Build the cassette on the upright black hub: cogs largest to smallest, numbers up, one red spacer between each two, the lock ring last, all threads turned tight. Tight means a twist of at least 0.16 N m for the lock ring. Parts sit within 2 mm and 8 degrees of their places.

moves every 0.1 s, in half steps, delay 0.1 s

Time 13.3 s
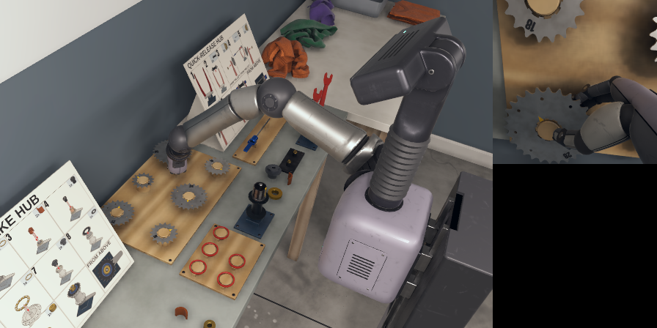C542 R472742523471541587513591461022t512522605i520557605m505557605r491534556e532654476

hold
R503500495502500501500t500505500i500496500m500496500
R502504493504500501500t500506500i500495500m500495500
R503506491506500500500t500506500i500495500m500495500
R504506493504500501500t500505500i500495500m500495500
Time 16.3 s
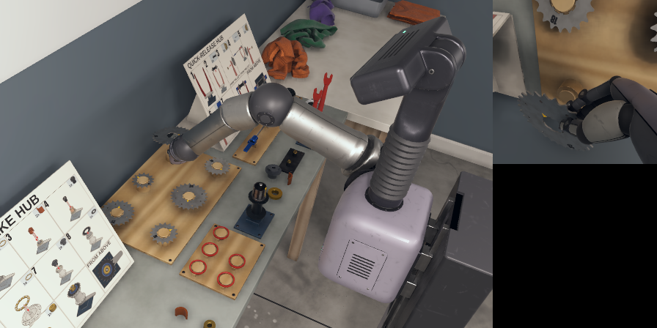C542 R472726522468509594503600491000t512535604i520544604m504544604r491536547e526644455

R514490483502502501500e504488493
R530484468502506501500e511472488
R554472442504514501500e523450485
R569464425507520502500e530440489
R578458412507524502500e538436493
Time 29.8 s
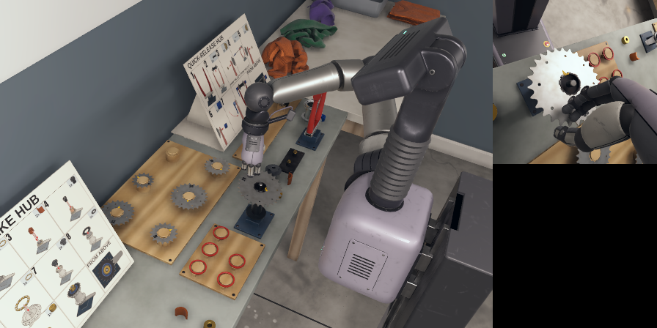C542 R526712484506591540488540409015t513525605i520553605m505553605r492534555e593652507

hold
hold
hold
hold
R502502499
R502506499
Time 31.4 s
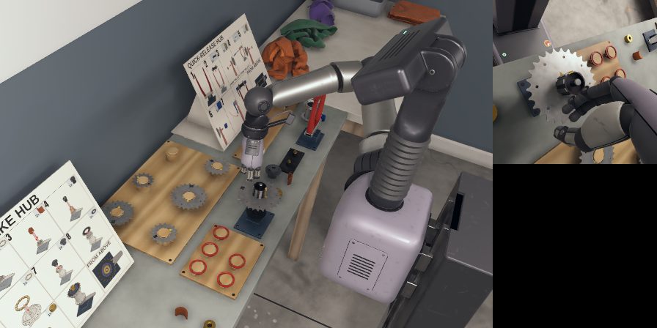C542 R526715484506591540488541409015t513525605i520553605m505553605r492534555e593652507

R496480493t500496500i500504500m500504500
R492462486500498500500t500488500i500512500m500512500e493492498
R477456465496488501500t500482500i500519500m500519500
R465468446490478501500t500485500m500515500
R457488434484468501500
R455506434481464499500
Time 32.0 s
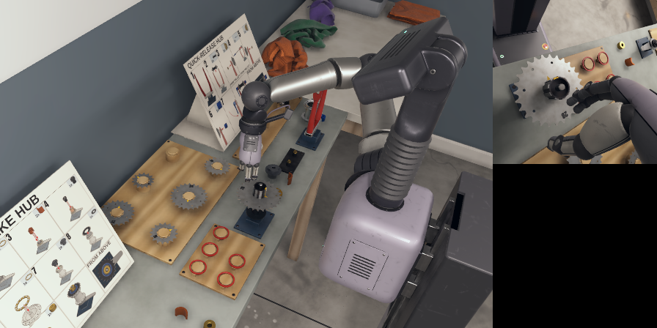C542 R522709478502593537495537407050t512508605i520571606m505571606r492534555e586648506

R459522439481462499500
R463532446481460499500
R469542453480460498500
R473548460480460496500
R477554465482460495500
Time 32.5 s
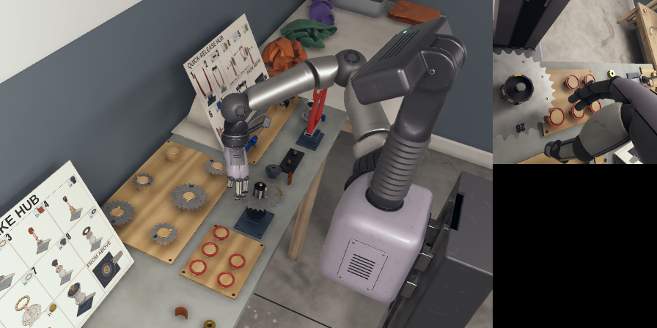C542 R513715466495597523523524406054t512506605i520573605m505573605r492534555e572649504

R481556470482460495500
R482560474483460493500
R482564476483462491500
R483568478484462490500
R485570479484464490500e440554481
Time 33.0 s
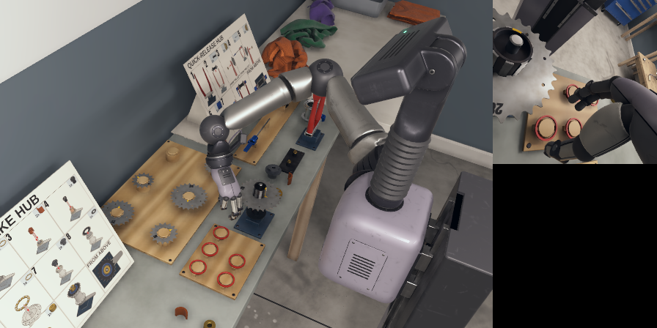C542 R509728460496600508551509414054t512506605i520573605m505573605r492534555e558657501

R488564483488470493500
R492554486492478494500
R495540491495486497500
R498530494
R499518498500498500500
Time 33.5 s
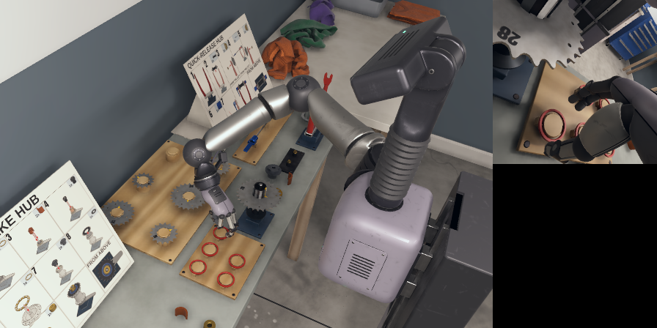C542 R507741457500600500566500425054t512506605i520573605m505573605r492534555e550665498

R501508498
hold
hold
hold
R501506498
R501512498
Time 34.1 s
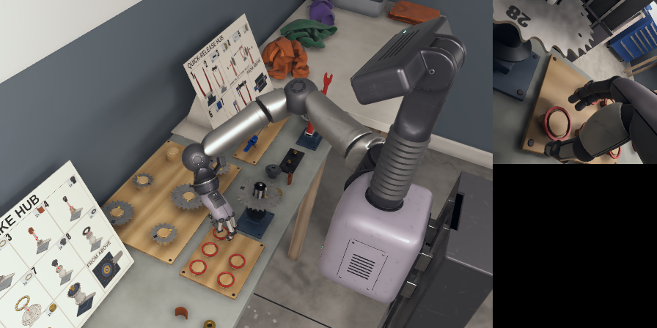C542 R507743457500600500566500425054t512506605i520573605m505573605r492534555e549665497

R501516498
R499514498
R499510498
R501506498
hold
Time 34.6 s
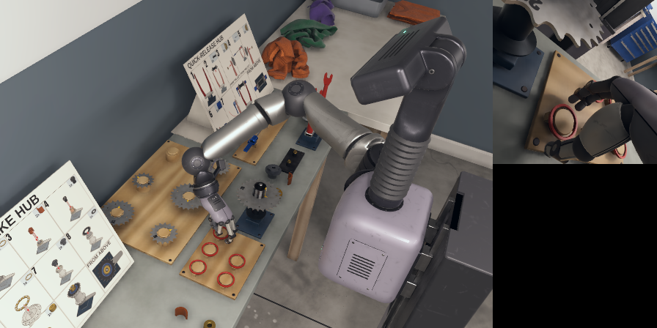C542 R507746457500600500566500425054t512506605i520573605m505573605r492534555e548667497

R501500498
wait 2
Rt500507500i500492500m500492500
Rt500501500i500499500m500499500
Rt500506500i500497500m500497500r500500499
Ri500495500m500495500r500500501
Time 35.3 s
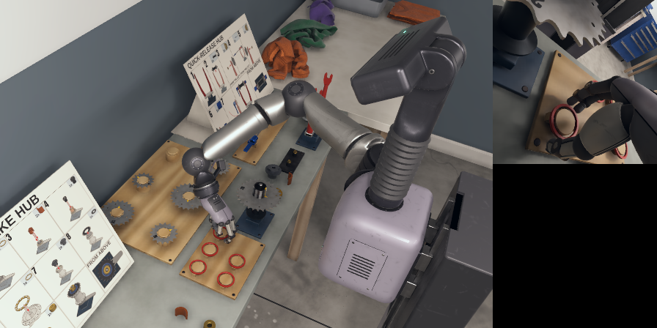C542 R507746457500600500566500425048t512509605i520569606m505569606r492534555e549667497

Ri500495500m500495500r500500501
Rt500504500i500495500m500494500
Rt500501500i500499500m500499500r500500499
Rt500506499i500497499m500497499
Rt501510498i499495499m500496498r500500497
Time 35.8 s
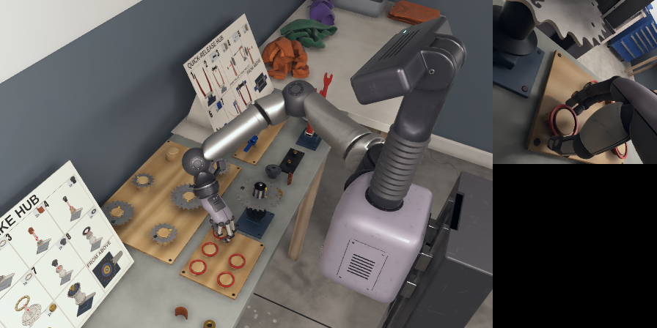C542 R507746457500600500566500425038t513513605i520564605m505564606r492534555e549667497

Rt501512498m500495498
Rt501512498i499494499m500494499r500500497
Ri500493499
Rr500500498
Rt500511498r500500498
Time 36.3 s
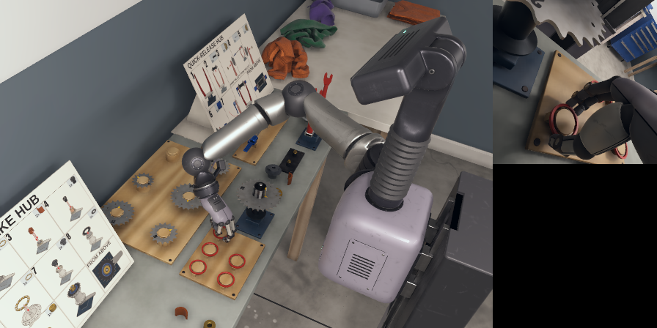C542 R507746457500600500566500425036t513515604i520563605m505563605r492534552e549667497

hold
Rr500500498
R501488498
R501468498r500501498
R499436498500508500500
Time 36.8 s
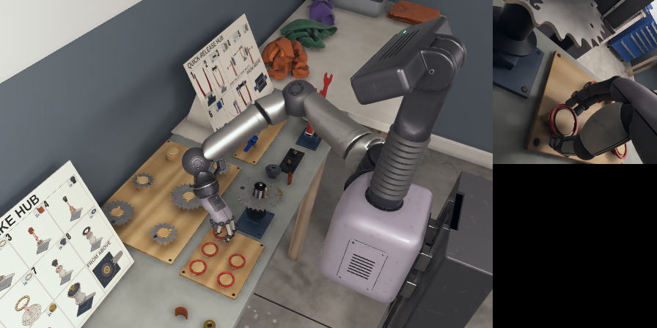C542 R507744457500600500566500425036t512515604i520563605m505563605r492534549e549666497

R499406498500518500500
R499384498500528500500e546452520
R501372498500536500500t501511498r500501499
R504368499500540500500
R507368502500544500500
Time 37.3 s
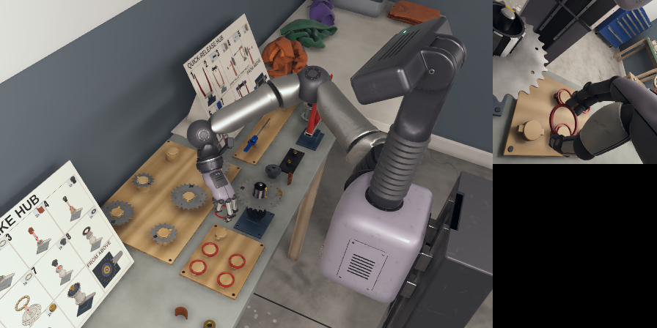C542 R507721457499600500550500413036t512514604i520563605m505563605r492536547e558655501

R524382511499544498500
R549402529499546498500
R575434548499546498500
R594466563500544500500
R596502563500542500500
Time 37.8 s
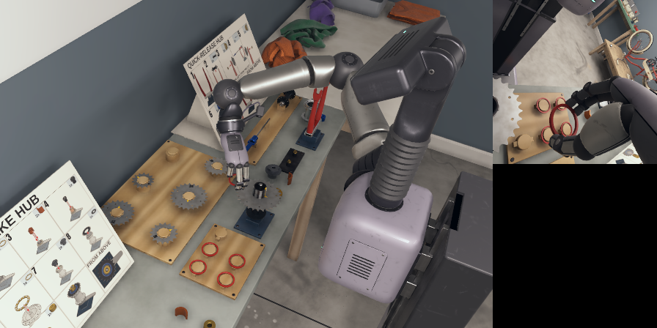C542 R518702464500600500518500402036t512514604i520563605m505563605r492536547e581651506

R583538554500540500500
R559560536499534498500
R530566518499526498500
R510556505
R500544500502508499500
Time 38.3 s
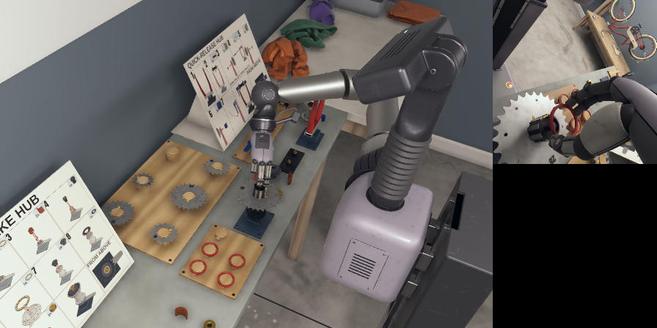C542 R530712472500600499495499400036t512514604i520563605m505563605r492536547e600662508

R499528498
R499514498
R499504498500500500500
hold
hold
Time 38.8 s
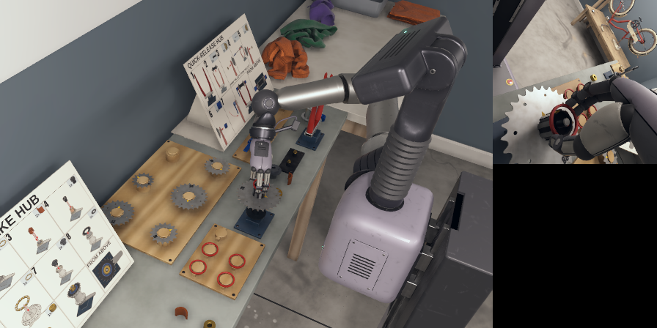C542 R530716472500600500493500400036t512514604i520563605m505563605r492536547e600662508

R497500497
R497502497
hold
R498502499
hold
hold
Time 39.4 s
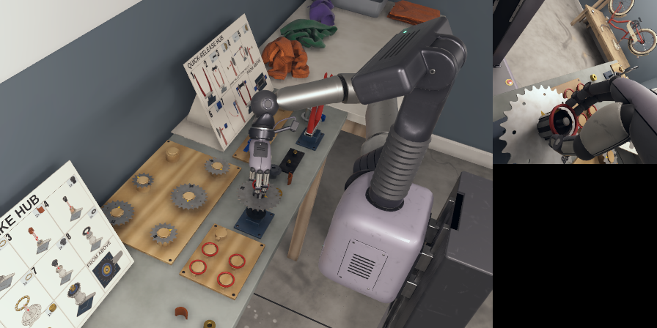C542 R529716472500600500493500400036t512514604i520563605m505563605r492536547e599662509

hold
R501500498
Rt502511498i499494499
R501502498
R499504498
R499506498
R499506498
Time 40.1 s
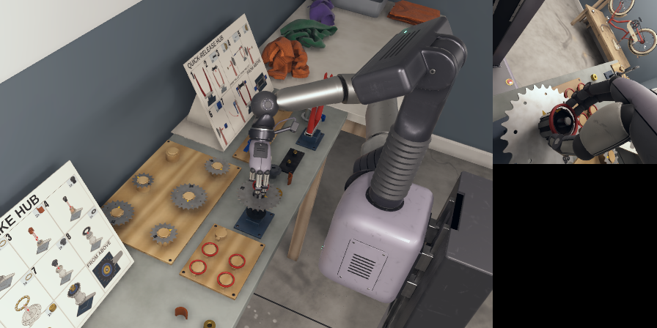C542 R530717472500600500493500400036t514514604i520563605m505563605r492536547e600662509

R499506498
R499506498
R499508498
R499510498
R499514498
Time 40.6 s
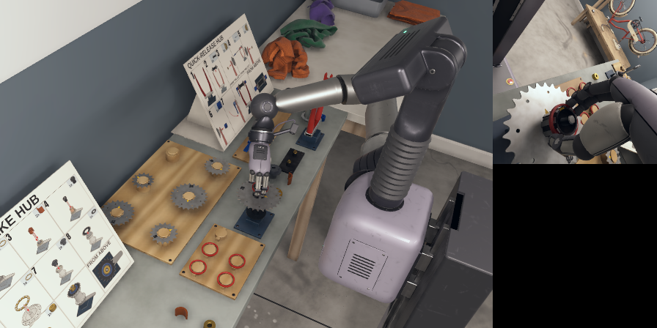C542 R530719472500600500493500400036t514514604i520563605m505563605r492536547e599663509

R499516498
R501516498
R501516498t500511498
hold
R499506498
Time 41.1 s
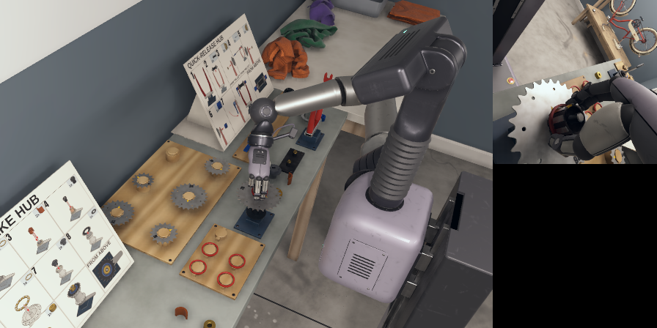C542 R530722472500600500493500400036t513514604i520563605m505563605r492536547e599663509

hold
hold
hold
Rt500509499i499495500m500496499
R499496498t500503500i500498500m500499500
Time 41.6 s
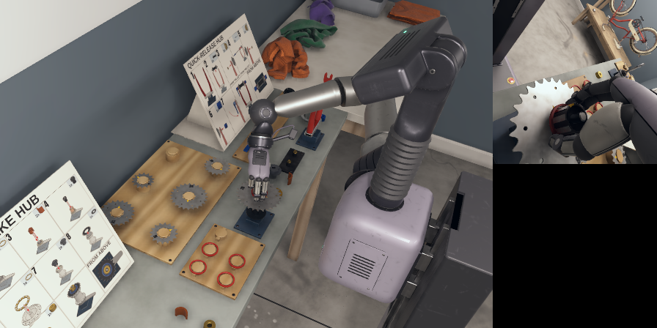C542 R530723472500600500493500400036t513514604i520563605m505563605r492536547e599663509

Rt500499500i500501500m500501500
R499494498t500498500i500502500m500502500
R499494498t500497500i500504500m500503500
R499492498t500496500i500504500m500504500
R499486498t500495500i500506500m500507500r500499504
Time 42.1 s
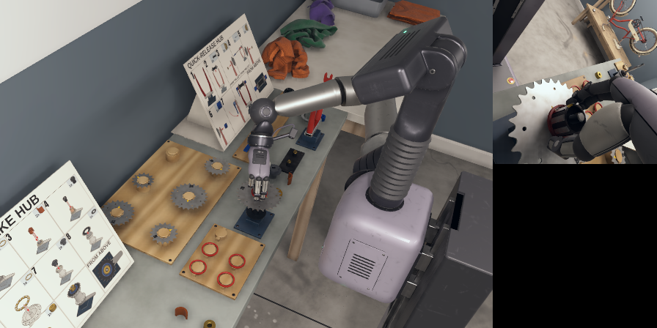C542 R530722472500600500493500400044t513511604i520567605m505566605r492536547e599663509

R499478498r500498505
R499466498r500498505
R501460498r500499504
R499458498r500500503
R499462498
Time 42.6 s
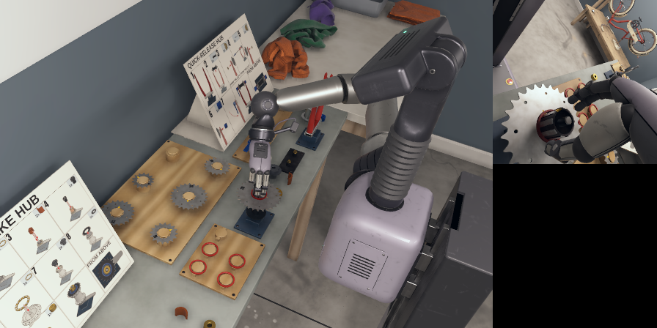C542 R530715472500600500493500400052t513507604i520571605m505572605r492533554e600662508

R499474498
Rr500500501
hold
R499498498
hold
R496498499t500505500i500496500m500496500e496506501
R480496496508498500500t500513500i500488500m500488500
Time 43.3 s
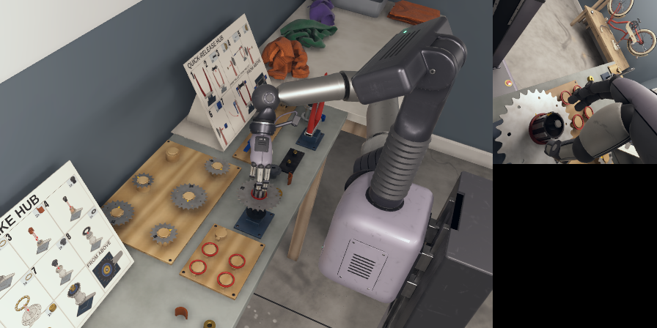C542 R530712472500600500493500400052t513507604i520571605m505572605r492534555e600661508

R458494494516494499500i500488500m500488500
R433494493529490500500t500508500i500492500
R416500492537488499500t500508499i499496499m500496499r500500499
R411510489542486500500t500501500i500497500m500497500r500500501
R413518489544484501500i500499500m500499500r500500501
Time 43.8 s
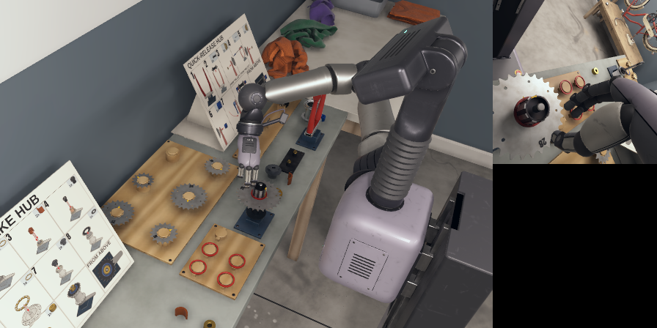C542 R518712472501599517499517401025t513521604i520558605m505559605r492534555e582652507

R419528489545484503500t501511497i500493498m500493498r500500499
R424534492545484505500t500501500i500499500m500499500r500500499
R426540491545484505500t500505499i500497500m500497499
R428546490546484507500t499496501i500503501m500502501r500500501
R430554490546484507500e404496443
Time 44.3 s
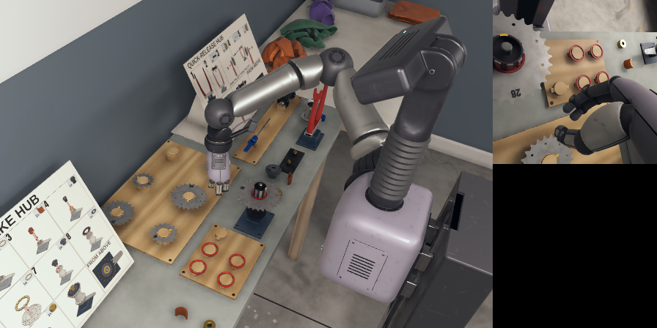C542 R501718472495588548510548413017t513525603i520554605m505555604r492534555e559644497

R433560491542486508500t500497501
R446562493536488508500
R461558495527490506500
R478546496
R491534497507498502500
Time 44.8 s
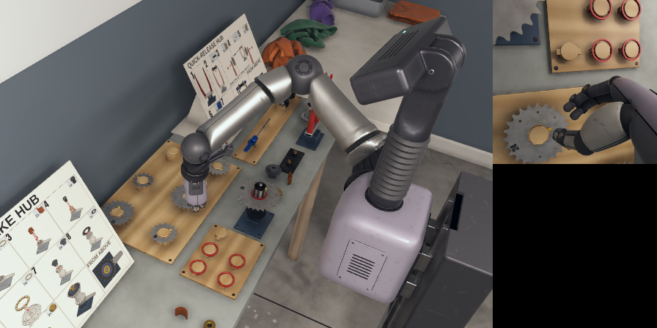C542 R488730471486571569515571431022t513522604i520557605m505556605r492534556e544646487

R497520497
hold
hold
hold
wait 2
R499510498
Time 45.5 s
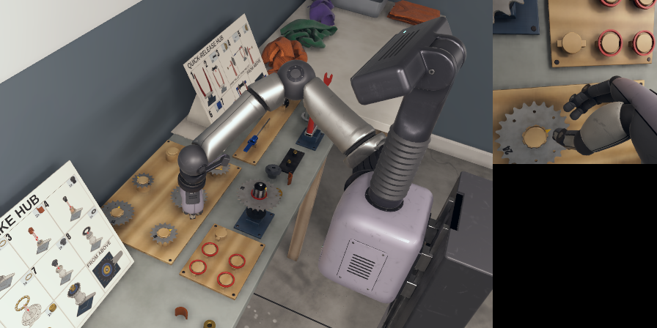C542 R487734471485570570514572432022t513522604i520557605m505556605r492534556e542647486

R498522499
R498534501502498501500
R498538501504498501500
R501532502509500503500
R499522504516500504500
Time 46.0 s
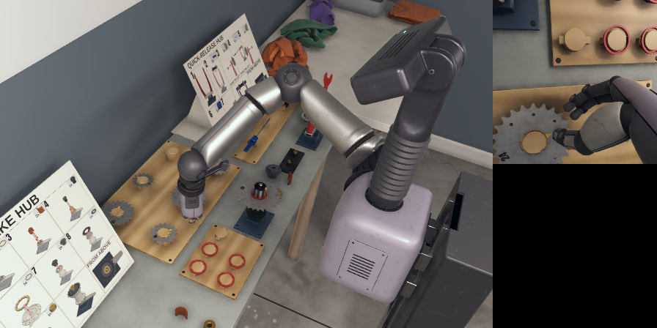C542 R487740472485569571514573433022t513522604i520557605m505556605r492534556e540650484

R498512509523500506500e484502482
R498504513529500506500e480500475
R498502513531500507500e478496469
R497500511531500507500
R498498507523500506500
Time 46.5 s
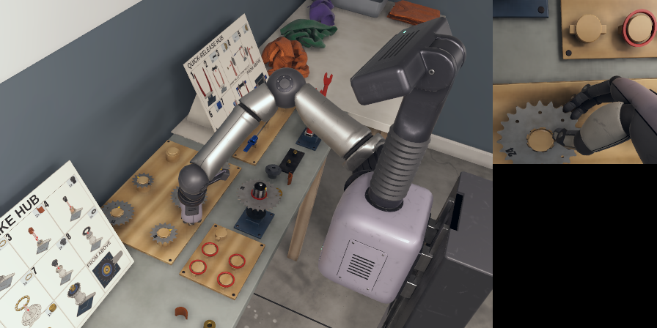C542 R486742475482554582511584447022t513522604i520557605m505556605r492534556e535649479

hold
hold
hold
hold
hold
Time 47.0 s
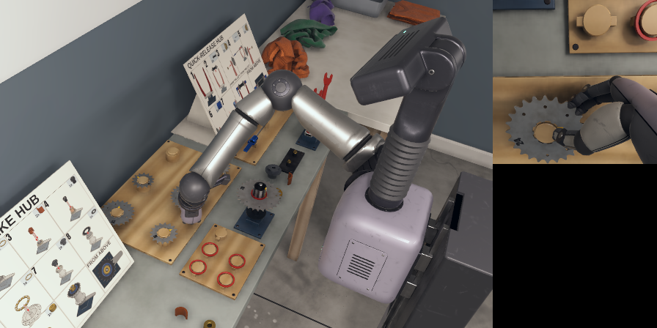C542 R486742476481547586510588454022t513522604i520557605m505556605r492534556e534649477

hold
R501500498
R504500499
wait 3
R500502494506500500500t500504500i500496500m500496500
R500504492513500502500t500505500i500495500m500495500
R500508487518500503500t500505500i500495500m500495500
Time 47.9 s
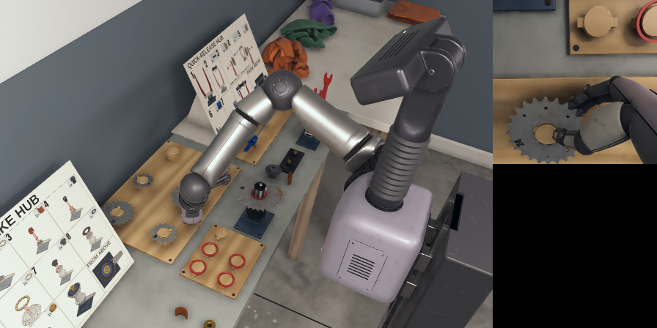C542 R487742475481546587509589455018t513524604i520555605m505554605r492534556e533649475

R500508487516500504500t500504500i500495500m500495500
R502506491511500503500t500504500i500495500m500495500
Rt500504500i500495500m500495500
Rt500504500i500495500m500495500
Rt500504500i500495500m500495500
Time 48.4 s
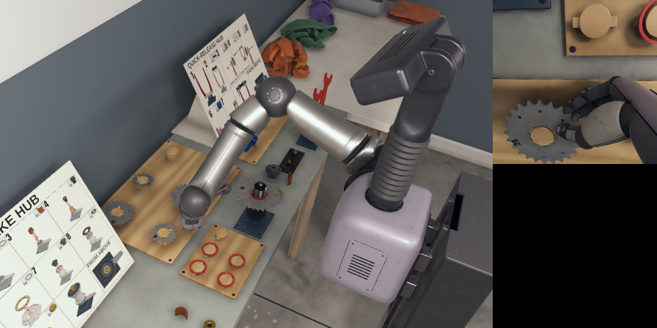C542 R486743474481537591508593463004t513530604i520547605m505547605r492534556e530650471

Rt500504500i500495500m500496500
Rt500501499i500498499m500499499
Rt501513495i498494497m499494496r500500499
Rt503525488i497488494m499489493r500500497
Rt505533481i496487492m499486491
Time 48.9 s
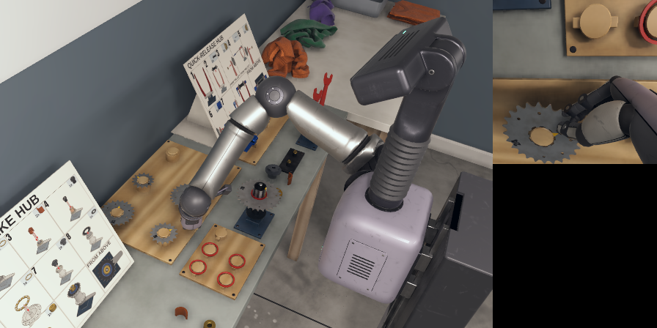C542 R486743474481537591508593464000t512531605i519542605m505543604r492534555e530650471

Rm498488493
R501498498502502499500t505534481i495488493m498487492r500500498
R501494498504502499500t505532482m498485491r500500498
R501490498511502501500i494486493m498485491r500500498
R501484498518500503500t504530483i495484492r500500498
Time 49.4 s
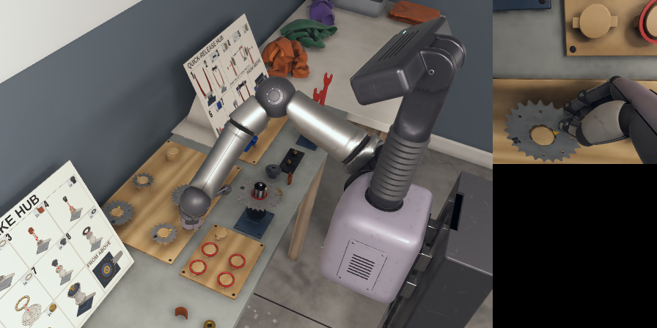C542 R487743474481536591508593465000t513535603i520543605m505543605r492534551e530650470

R501476498525500507500
R501468496530500508500i496482491r500501498
R501454498531500507500
R501442498528500504500e500474471
R501436498522500504500m499486492r500501498e507470483
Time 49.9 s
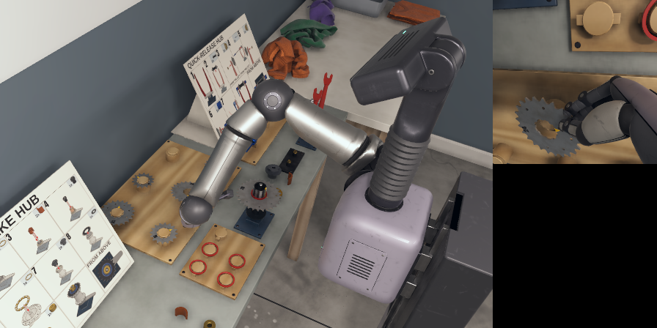C542 R487736474480517596504598483000t513534604i520543605m505542604r492535549e528646463

R501438498516500504500
R501458498
hold
R499492498
hold
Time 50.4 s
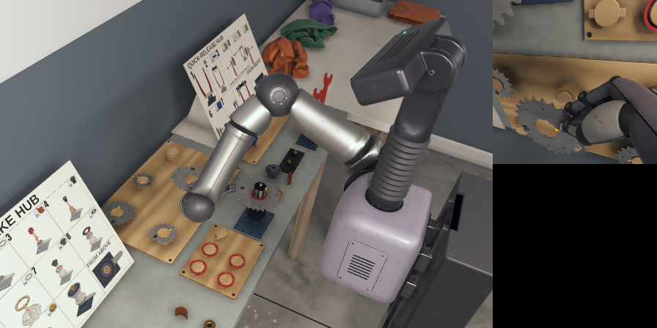C542 R487726474480508598502600492000t513534604i520543605m505542605r492535547e529642461

hold
R502480499
R502460499
R502428499
R501406498e539444511
